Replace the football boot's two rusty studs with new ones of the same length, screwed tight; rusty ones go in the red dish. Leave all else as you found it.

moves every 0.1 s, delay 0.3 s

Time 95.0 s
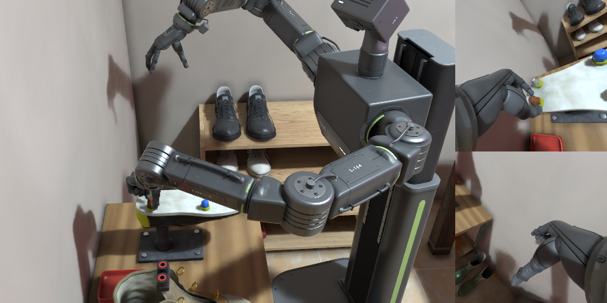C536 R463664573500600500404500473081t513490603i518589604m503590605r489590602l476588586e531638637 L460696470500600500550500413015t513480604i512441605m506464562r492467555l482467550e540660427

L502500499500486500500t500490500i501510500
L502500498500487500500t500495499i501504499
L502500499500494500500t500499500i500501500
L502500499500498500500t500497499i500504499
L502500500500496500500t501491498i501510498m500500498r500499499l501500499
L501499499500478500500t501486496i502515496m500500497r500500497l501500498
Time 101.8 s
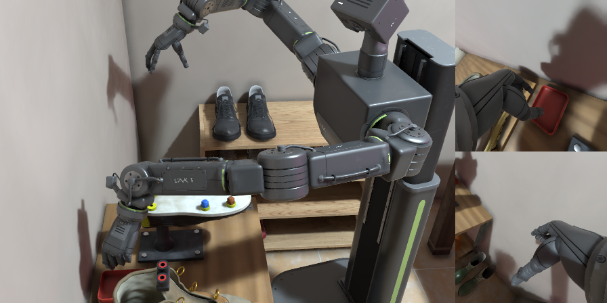C536 R463664573500600500404500473081t513490603i518589604m503590605r489590602l476588586e531638637 L444711443496598518546486588021t513484605i513437606m506464560r491466552l482467547e531653442

L539487553496509500500r500500501l500500501e513462502
L541496556497509499500l500500501e510467508
L541500557497509499500r500501501l500500501e507471512
L541501558497510499500l500500501e505475516
L541501558497510500500l500500501e504473523
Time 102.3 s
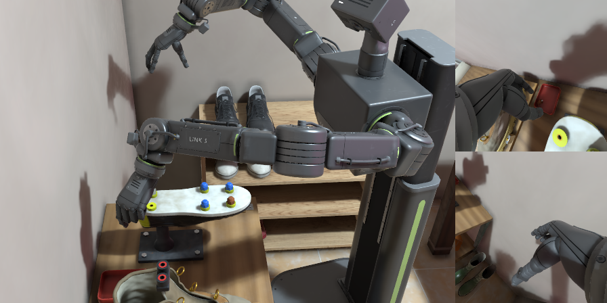C536 R463664573500600500404500473081t513490603i518589604m503590605r489590602l476588586e531638637 L455694460496599512558492581021t513484605i513437606m506464562r492466555l482467548e539634440

L541501558497510499500e503474527
L541501558497509499500e501478529
L541501558497509499500l501500501e499483530
L541503558497509499500
L540508557497509499500
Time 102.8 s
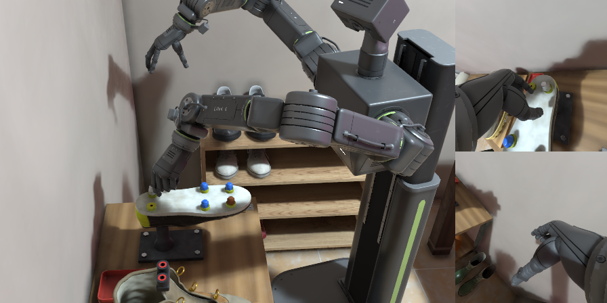C536 R463664573500600500404500473081t513490603i518589604m503590605r489590602l476588586e531638637 L471694483497600508568496573021t513484605i513437606m506464562r492467556l482467549e541622448

L536521551497509499500
L530536542497508499500
L520551528498507499500
L512560515498507499500e472544509
L506563506499506499500e471557498
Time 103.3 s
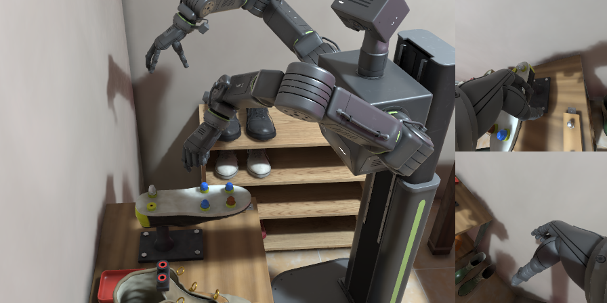C536 R463664573500600500404500473081t513490603i518589604m503590605r489590602l476588586e531638637 L486696505498600503576499565021t513484605i513437606m506464562r492467556l482467550e539619459

L503562501499505500500e474562492
L502552500e481554496
L502541500e487544496
L502526499
L501515497
